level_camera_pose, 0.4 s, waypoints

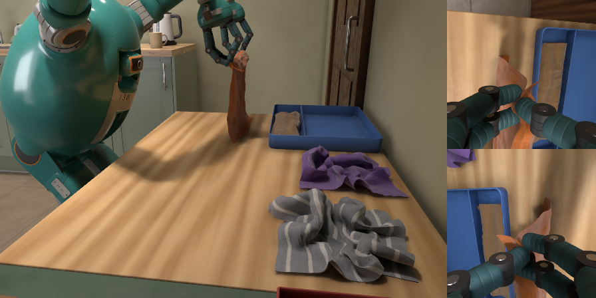R 14 96 993, 32 95 -5, -93 32 15, 0, tips 0 -1 141, 12 9 146, -12 -1 142. L 56 94 1230, 32 95 -5, 93 -32 -16, 0, tips 0 3 141, 12 -8 145, -12 -8 145. Base. Camera 318, 0 32 95, 100 1 0
R504524498532595495407532515000t500500500i500500500m500500500 L514524557532595495593468484000t500500500i500500500m500500500 B500500500

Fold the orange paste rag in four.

R496529500528596495405529515000t500520486i500476488m500488493 L507528559528596495594471484000t500479487i500521489m500520489
